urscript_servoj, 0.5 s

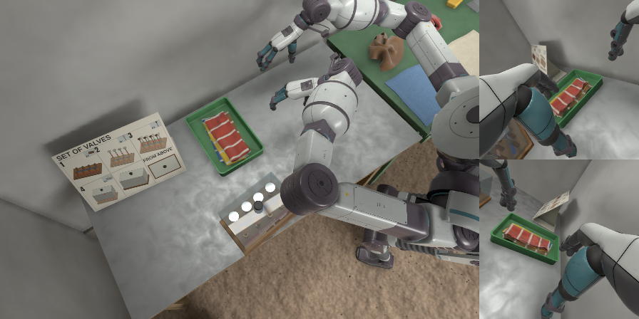R joints 122 57 -67 97 96 -62 -7, 819 -233 245, 12 14 -98, 68 71 18, 117, tips 21 -10 153, 30 127 155, 5 126 155. L joints 152 19 -98 114 69 -102 123, 698 -65 246, 23 0 -97, -84 -51 -19, 111, tips 21 8 153, 30 -124 155, 5 -123 155. Torso joints 290. Base. Camera 519 630 1268, 23 -36 -91, -91 -42 -6
servoj([2.1295, 0.9998, -1.1742, 1.6943, 1.6779, -1.0890, -0.1205]) # right
rq_move(5) # right
set_thumb([0.021, -0.010, 0.153]) # right
set_index([0.030, 0.127, 0.155]) # right
set_middle([0.005, 0.126, 0.155]) # right
servoj([2.6456, 0.3330, -1.7188, 1.9903, 1.1983, -1.7775, 2.1444]) # left
rq_move(18) # left
set_thumb([0.021, 0.008, 0.153]) # left
set_index([0.030, -0.124, 0.155]) # left
set_middle([0.005, -0.123, 0.155]) # left
set_torso([0.290])
set_base([0.000, 0.000, 0.0000])

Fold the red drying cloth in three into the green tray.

servoj([2.1285, 1.0946, -1.1516, 1.7567, 1.7029, -1.1209, -0.1156]) # right
rq_move(0) # right
set_thumb([0.021, -0.013, 0.152]) # right
set_index([0.030, 0.129, 0.154]) # right
set_middle([0.006, 0.130, 0.155]) # right
servoj([2.6562, 0.2994, -1.6810, 2.0143, 1.2385, -1.7756, 2.1692]) # left
rq_move(0) # left
set_thumb([0.021, 0.012, 0.153]) # left
set_index([0.030, -0.129, 0.154]) # left
set_middle([0.005, -0.129, 0.155]) # left
set_base([0.000, 0.000, 0.0002])
